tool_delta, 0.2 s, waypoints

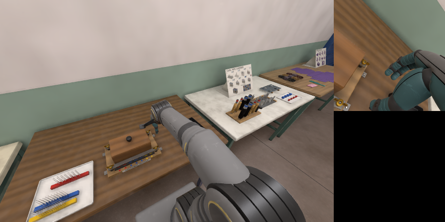R -58 444 422, 1 100 0, -29 0 96, 48, tips 13 11 105, 18 70 106, 3 72 105. Base. Head -26 38. Camera 652, 0 62 78, 100 0 0

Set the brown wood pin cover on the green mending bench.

R575521495500501511480t501518497i500488498m500492499 B500500500
